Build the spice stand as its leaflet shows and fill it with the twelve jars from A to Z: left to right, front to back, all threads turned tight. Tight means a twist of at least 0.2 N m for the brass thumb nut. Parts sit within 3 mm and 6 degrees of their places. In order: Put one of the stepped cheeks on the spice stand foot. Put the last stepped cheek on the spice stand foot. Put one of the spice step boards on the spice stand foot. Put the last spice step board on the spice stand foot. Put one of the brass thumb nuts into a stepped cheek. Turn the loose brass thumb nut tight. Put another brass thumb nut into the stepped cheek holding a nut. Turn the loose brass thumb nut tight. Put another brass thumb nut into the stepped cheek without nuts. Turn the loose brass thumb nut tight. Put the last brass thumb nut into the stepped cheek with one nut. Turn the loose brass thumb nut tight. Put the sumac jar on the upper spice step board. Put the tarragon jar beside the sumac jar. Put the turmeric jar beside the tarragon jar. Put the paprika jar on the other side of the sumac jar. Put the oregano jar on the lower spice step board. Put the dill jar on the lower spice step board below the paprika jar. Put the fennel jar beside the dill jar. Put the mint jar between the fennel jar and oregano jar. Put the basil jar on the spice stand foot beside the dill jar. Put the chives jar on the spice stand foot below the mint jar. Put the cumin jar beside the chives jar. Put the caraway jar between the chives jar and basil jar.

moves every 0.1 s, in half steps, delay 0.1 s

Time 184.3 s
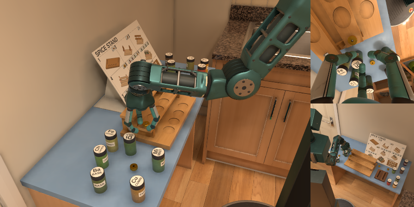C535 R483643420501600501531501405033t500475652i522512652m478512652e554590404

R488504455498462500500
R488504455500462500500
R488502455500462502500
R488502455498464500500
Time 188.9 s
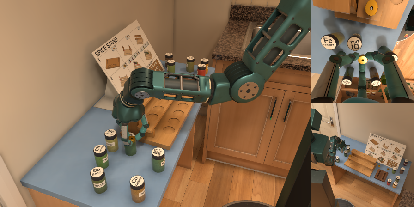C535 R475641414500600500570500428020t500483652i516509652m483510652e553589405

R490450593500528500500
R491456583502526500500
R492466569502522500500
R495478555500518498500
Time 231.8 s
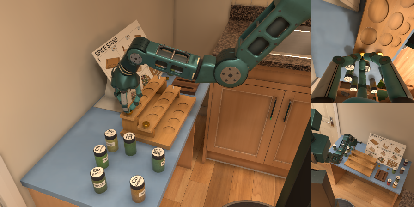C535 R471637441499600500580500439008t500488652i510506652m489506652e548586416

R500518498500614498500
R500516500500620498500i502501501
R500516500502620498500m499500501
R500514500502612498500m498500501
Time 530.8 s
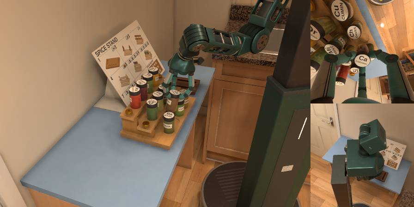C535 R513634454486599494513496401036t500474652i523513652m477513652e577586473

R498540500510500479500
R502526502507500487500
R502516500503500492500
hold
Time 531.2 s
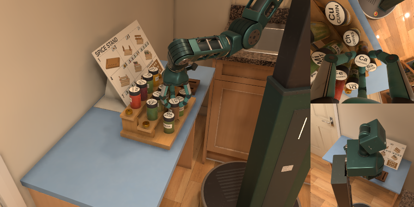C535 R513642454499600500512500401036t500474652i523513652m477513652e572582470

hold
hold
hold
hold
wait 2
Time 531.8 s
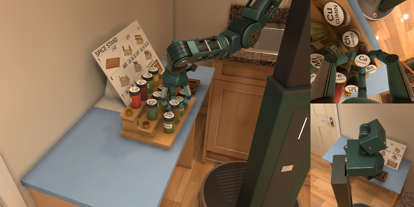C535 R513642454500600500512500401036t500474652i523513652m477513652e572582470

R500506500
R500514502
R500518502
R500518500498500500500
R500516500
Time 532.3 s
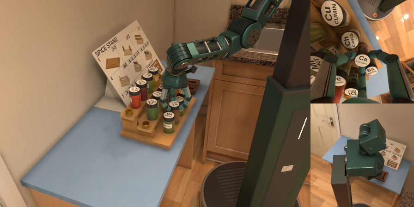C535 R513645454500600500512500401036t500474652i523513652m477513652e571581470

R500512500
R500506500
hold
hold
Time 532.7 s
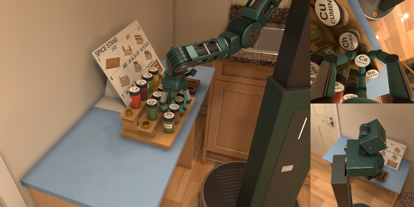C535 R513647454500600499512499401036t500474652i523513652m477513652e571581470

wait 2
Rt500505498i493496497m508496497
R502500500500498500500t500499500i499500500m501500500
Ri501500500m499500500
R500500502500500500500t500499500i501501500m499501500
R500492502t500498500i502501500m498501500
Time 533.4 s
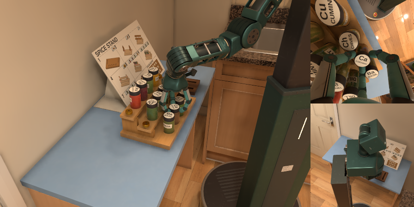C535 R513647454500600499513499401040t500472652i524514653m475514653e571581471

R500482500t500497500i502501500m498501500
R500470500t500497500i503502500m497502500
R500464500
R500468500
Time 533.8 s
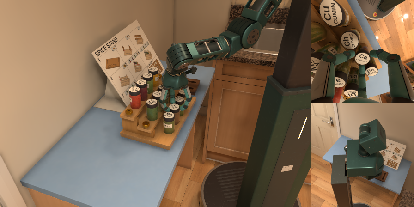C535 R513643454500600499513499401046t500469652i527516653m473516653e572582471

R500478500t500499500
hold
hold
hold
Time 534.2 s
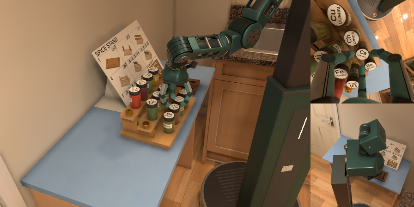C535 R513639454500600499513499401048t500468652i528516653m472516653e572582471

R500494500500500504500t500494501i505503500m496503500
R502486502497500508500t500489501i509505500m491505500
R503478506495498514500t500484500i513508500m487508500
R505476511494496518500t500484500i514508500m486508500
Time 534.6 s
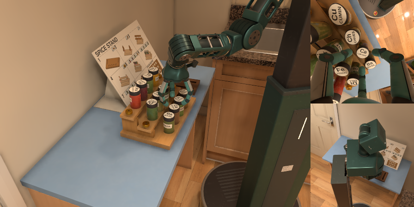C535 R513637455495600497513498401067t500458653i536521653m464521653e575584472

R505476512495496516500
R505478512497496514500
R504472520499494512500
R507462529501490512500
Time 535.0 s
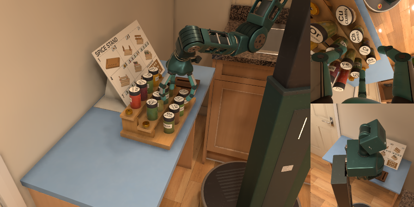C535 R513631457484599494517497401088t500447653i545526653m455526653e581589476

R510448543503486512500
R511442553505482514500
R511442555507482513500
R511448551507482511500
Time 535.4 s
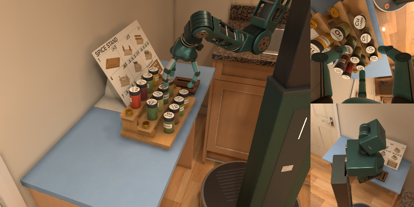C535 R515622466477597495527501404089t500447653i546526653m455526653e586592480

R510450549507484507500
R508452547508484505500
R508452545506486505500
R508456543506486503500
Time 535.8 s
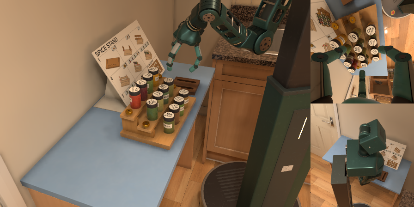C535 R517610477472596496539508408089t500447653i546526653m455526653e589594485

R509464537506488503500
R507470531504490504500
R507470529503490506500
R505470529503490508500
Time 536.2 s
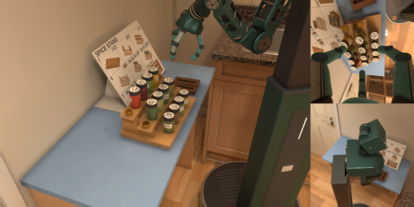C535 R519603484470595497546512412089t500447653i546526653m455526653e590595487

R504476520503492506500
R503486514502496504500
hold
R500498502
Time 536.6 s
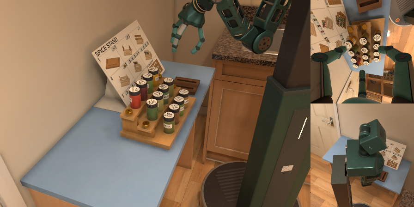C535 R520599487466594497549514414089t500447653i546526653m455526653e591595489

hold
hold
hold
hold
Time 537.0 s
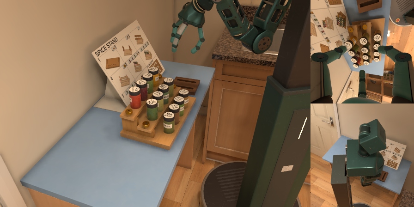C535 R520599487466594497549514414089t500447653i546526653m455526653e591595489

hold
hold
hold
hold
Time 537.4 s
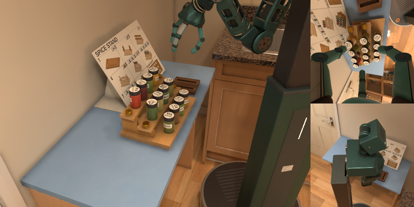C535 R520599487466594497549514414089t500447653i546526653m455526653e591595489

done
